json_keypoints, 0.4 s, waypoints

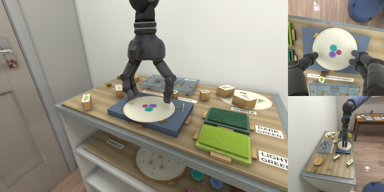R 658 -331 83, 0 0 -100, -18 98 0, 98, tips 0 -66 177, 15 56 178, -15 53 178. Camera 321 -587 276, 70 57 -43, 61 -79 -5
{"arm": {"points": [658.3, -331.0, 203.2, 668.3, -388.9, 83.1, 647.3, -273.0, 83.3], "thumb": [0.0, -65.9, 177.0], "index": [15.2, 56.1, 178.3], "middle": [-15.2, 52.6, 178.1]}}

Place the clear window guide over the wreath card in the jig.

{"arm": {"points": [658.3, -330.9, 203.1, 665.7, -373.1, 83.1, 650.3, -288.9, 83.1], "thumb": [0.0, -50.5, 177.0], "index": [15.2, 36.9, 178.3], "middle": [-15.2, 33.6, 178.1]}}
